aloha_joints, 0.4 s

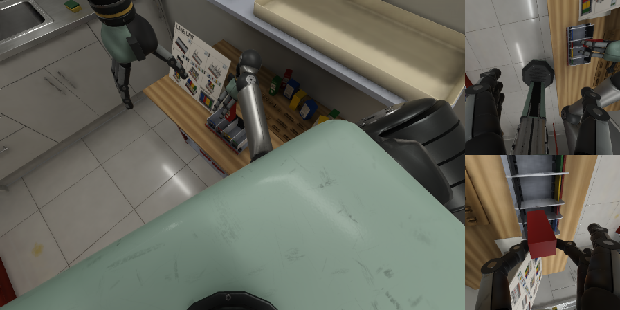R joints 18 -6 19 98 17 -107 -139, 566 -299 191, 20 22 -95, -28 95 16, 36, tips 0 -29 145, 23 79 145, 0 25 146, -23 78 145. L joints 130 3 -110 92 -71 40 -91, 485 -39 503, 0 0 -100, 0 -100 0, 126, tips 0 76 145, 23 -74 147, 0 -74 147, -23 -74 147. Torso joints 916. Base. Head -31 66. Camera 107 -32 819, 35 -21 -91, -52 -86 0
[2.276, 0.052, -1.918, 1.613, -1.235, 0.689, -1.587, 1.00, 0.000, 0.076, 0.145, 0.023, -0.074, 0.147, 0.000, -0.074, 0.147, -0.023, -0.074, 0.147, 0.310, -0.101, 0.333, 1.712, 0.298, -1.859, -2.418, 0.28, 0.000, -0.029, 0.145, 0.023, 0.079, 0.145, 0.000, 0.025, 0.146, -0.023, 0.078, 0.145, 0.916, 0.000, 0.000, 0.000, -0.543, 1.151]

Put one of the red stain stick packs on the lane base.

[2.276, 0.052, -1.918, 1.613, -1.235, 0.689, -1.587, 1.00, 0.000, 0.076, 0.145, 0.023, -0.074, 0.147, 0.000, -0.074, 0.147, -0.023, -0.074, 0.147, 0.293, -0.129, 0.370, 1.661, 0.283, -1.771, -2.447, 0.17, 0.000, -0.009, 0.138, 0.023, 0.079, 0.145, 0.000, -0.004, 0.135, -0.023, 0.078, 0.145, 0.916, 0.000, 0.000, 0.000, -0.542, 1.150]
